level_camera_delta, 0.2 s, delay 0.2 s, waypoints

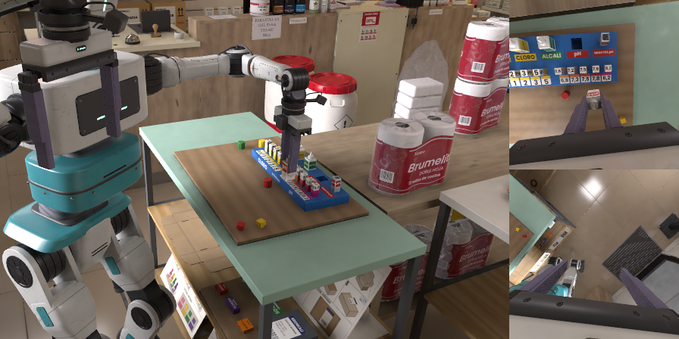R -259 330 720, 0 100 0, -49 0 -87, 128. L 121 656 1318, -1 100 -1, 47 0 -88, 29. Base. Camera 788, 1 45 89, 100 -3 0

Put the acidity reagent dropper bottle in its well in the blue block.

R500500500 L581493567501507500492 B499500500
